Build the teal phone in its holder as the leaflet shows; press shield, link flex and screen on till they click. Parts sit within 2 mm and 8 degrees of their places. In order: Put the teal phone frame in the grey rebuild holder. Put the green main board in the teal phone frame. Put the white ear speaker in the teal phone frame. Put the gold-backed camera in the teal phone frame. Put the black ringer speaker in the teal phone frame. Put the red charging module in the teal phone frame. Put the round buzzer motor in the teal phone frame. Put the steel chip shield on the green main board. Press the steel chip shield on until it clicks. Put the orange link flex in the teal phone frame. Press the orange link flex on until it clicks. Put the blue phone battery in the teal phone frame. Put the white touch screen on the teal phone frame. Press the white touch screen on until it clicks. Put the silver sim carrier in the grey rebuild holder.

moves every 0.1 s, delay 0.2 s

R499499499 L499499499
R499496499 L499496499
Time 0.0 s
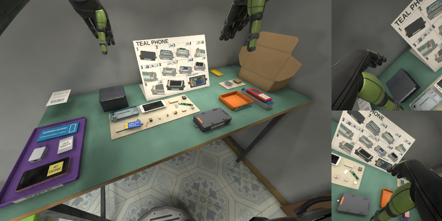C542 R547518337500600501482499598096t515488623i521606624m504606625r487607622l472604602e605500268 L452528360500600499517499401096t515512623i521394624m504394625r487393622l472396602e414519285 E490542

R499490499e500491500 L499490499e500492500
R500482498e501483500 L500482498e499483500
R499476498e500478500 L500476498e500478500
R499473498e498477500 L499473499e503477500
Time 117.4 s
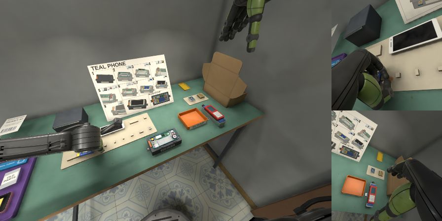C542 R547518337500600501482499598096t515488623i521606624m504606625r487607622l472604602e606500268 L432617316499600501573501432000t518463607i519449607m506456565r490459559l479460553e382556269 E490542

L555483511500515499500i500502499r499499499e530488534
L557486511499516499500e536491534
L556489511499517499500e537494530
L556491511500517499500e538497527
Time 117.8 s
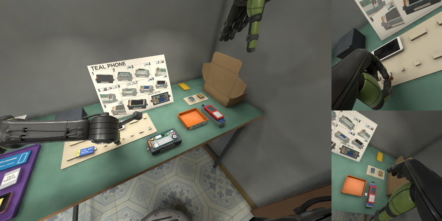C542 R547519337500600501482499598096t515488623i521606624m504606625r487607622l472604602e606500268 L454610321500600500556500417000t518463607i519449607m506456564r490458558l478459553e395552283 E490542

L556492510500517499500e538497524
L557495511499517499500e540497522
L556497511499517499500e539498518
L557500511500517499500e540501516
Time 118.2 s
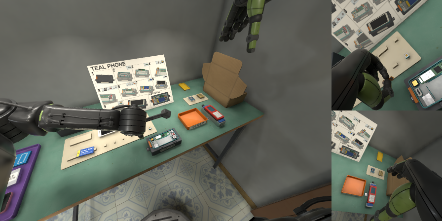C542 R547519337500600501482499598096t515488623i521606624m504606625r487607622l472604602e606500268 L480607326500600498533498406000t518463607i519449607m506456564r490458558l478459553e412550294 E490542

L551505510500515499500e537507513
L541509508500513499500e529508509
L527513505500509499500e519508505
L513513503501504499500
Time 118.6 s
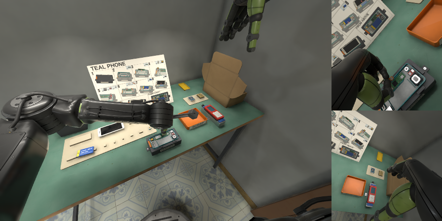C542 R547519337500600501482499598096t515488623i521606624m504606625r487607622l472604602e605500267 L502609331500600497510497401000t518463607i519449607m506456564r490458558l478459553e428551300 E490542

L504509501t500494496i500501500
hold
L499500499500500500500
hold
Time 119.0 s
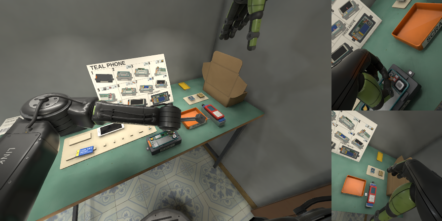C542 R547518337500600501482499598096t515488623i521606624m504606625r487607622l472604602e605500267 L506612332501600498507498400000t517463607i519449607m506456564r490458558l478459553e431553301 E490542

hold
hold
L498499499
L497499498
hold
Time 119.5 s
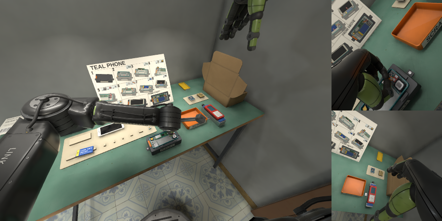C542 R547518337500600501482499598096t515488623i521606624m504606625r487607622l472604602e605500267 L506612332501600498506498400000t517463607i519448607m506456564r490458558l478459553e431553301 E490542

hold
hold
L499500500497502498500
L499502501491504494500
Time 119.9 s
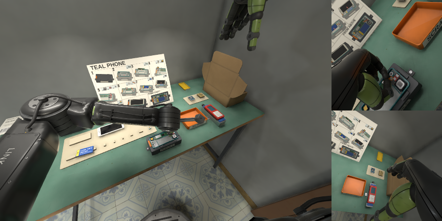C542 R547518337500600501482499598096t515488623i521606624m504606625r487607622l472604602e605500267 L506612332501600498506498400000t517463607i519448607m506456564r490458558l478459553e430553301 E490542

L499503501491504493500
L499503500496502496500
L499503499499500499500
L499502499
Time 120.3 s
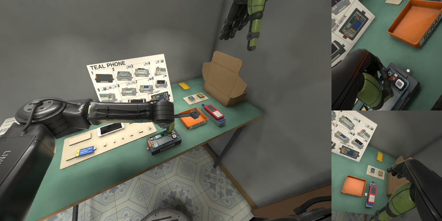C542 R547518337500600501482499598096t515488623i521606624m504606625r487607622l472604602e605500267 L506614332508599487501487401000t517463607i519448607m506456564r490458558l478459553e427556300 E490542

L500501499
L500501499
hold
hold
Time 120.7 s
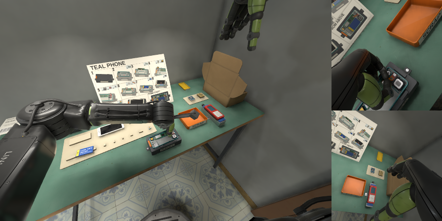C542 R547518337500600501482499598096t515488623i521606624m504606625r487607622l472604602e605500267 L506615332508599487502487401000t517463607i519448607m506456564r490458558l478459553e426556300 E490542

hold
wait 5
L499499499500498502500
L499498499500495506500
L500497499500493508500
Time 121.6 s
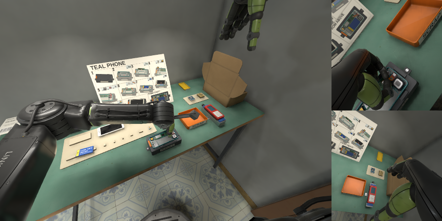C542 R547518337500600501482499598096t515488623i521606624m504606625r487607622l472604602e605500267 L506615332507599487503487401000t517463607i519448607m506456564r490458558l478459553e427556300 E490542

L500498499500496505500
hold
L498500499
L499500499500500500500
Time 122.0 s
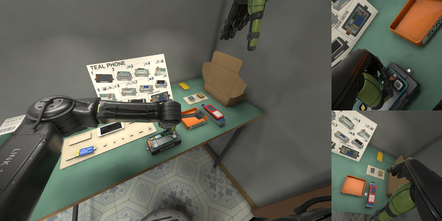C542 R547518337499600501482499598096t515488623i521606624m504606625r487607622l472604602e605500267 L506615332500599487510487401000t517463607i519448607m506456564r490458558l478459553e432555301 E490542

hold
hold
hold
hold
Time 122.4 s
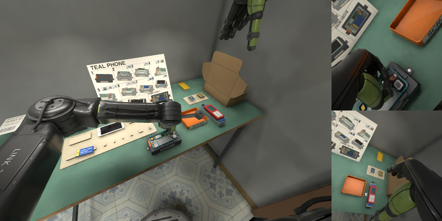C542 R547518337500600501482499598096t515488623i521606624m504606625r487607622l472604602e605500267 L506615332500599487510487401000t517463607i519448607m506456564r490458558l478459553e432555301 E490542

L499499499500503500500
L499499499500505500500
L499499499500504500500
hold
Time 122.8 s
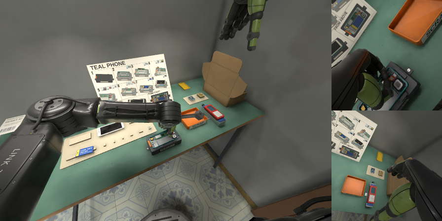C542 R547518337500600501482499598096t515488623i521606624m504606625r487607622l472604602e605500267 L506615332499599487506487401000t517463607i519448607m506456564r490458558l478459553e432555301 E490542

L500499499
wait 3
Lt500497498i500501500
Lt500501500i500501500
Lt500502500i500498500
